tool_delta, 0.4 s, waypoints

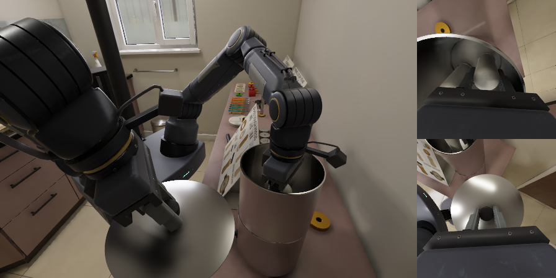R -70 243 201, 35 93 14, 36 0 -93, 31. L 147 375 343, 0 100 0, -65 0 -76, 50. Base. Camera 1445, -3 52 85, 100 5 0

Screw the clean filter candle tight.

R500500500500500500469 L500501499500500512515 B500500500
